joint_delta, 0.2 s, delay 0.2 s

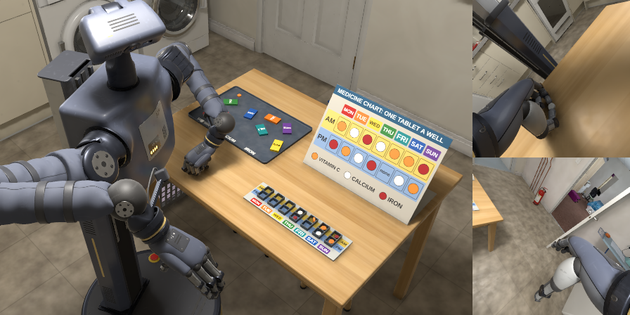R joints 35 122 -20 131 104 -53 31, 382 -380 390, 0 0 -100, 100 0 0, 96, tips 15 -12 123, 21 106 124, 4 106 125, -13 107 122, -28 104 102. L joints -47 59 -3 132 72 -77 -106, 105 271 -4, 0 0 -100, 70 72 0, 4, tips 17 -33 106, 18 -60 107, 7 -44 68, -10 -40 61, -21 -40 55. Torso joints 683. Base. Camera 661 -912 1236, -24 70 -67, 95 33 0

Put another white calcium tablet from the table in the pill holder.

L494505508508503500505496t500497499i500503499m500500498r500499499l500500499 B500500500
